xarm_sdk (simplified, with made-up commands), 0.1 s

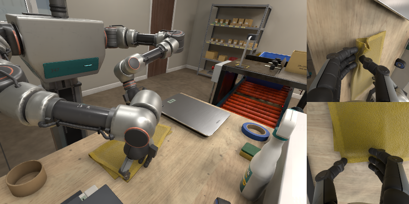R 659 -78 21, -13 -1 -99, -17 99 2, 53, tips 0 -36 145, 23 35 147, 0 35 146, -23 35 147. L 490 121 36, 53 3 -85, 85 5 53, 7, tips 0 12 145, 23 -9 146, 0 -13 148, -23 -10 146. Camera 912 -320 445, -56 68 -46, 74 67 8
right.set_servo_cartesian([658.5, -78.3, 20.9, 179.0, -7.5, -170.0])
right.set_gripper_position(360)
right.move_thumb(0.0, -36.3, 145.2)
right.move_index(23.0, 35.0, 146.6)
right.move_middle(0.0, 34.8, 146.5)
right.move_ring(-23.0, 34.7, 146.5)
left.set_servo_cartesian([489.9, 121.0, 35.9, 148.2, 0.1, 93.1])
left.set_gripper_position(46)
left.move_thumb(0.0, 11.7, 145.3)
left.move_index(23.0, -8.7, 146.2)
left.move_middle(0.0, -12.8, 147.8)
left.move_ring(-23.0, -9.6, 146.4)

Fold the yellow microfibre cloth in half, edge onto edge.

right.set_servo_cartesian([658.5, -78.4, 16.9, 179.0, -7.5, -170.0])
right.set_gripper_position(363)
right.move_thumb(0.0, -37.0, 145.6)
right.move_index(23.0, 35.5, 146.4)
right.move_middle(0.0, 35.1, 146.5)
right.move_ring(-23.0, 34.7, 146.3)
left.set_servo_cartesian([489.8, 120.9, 35.9, 148.2, 0.1, 93.1])
left.set_gripper_position(0)
left.move_thumb(0.0, 9.0, 144.2)
left.move_middle(0.0, -9.8, 146.8)
left.move_ring(-23.0, -9.3, 145.8)
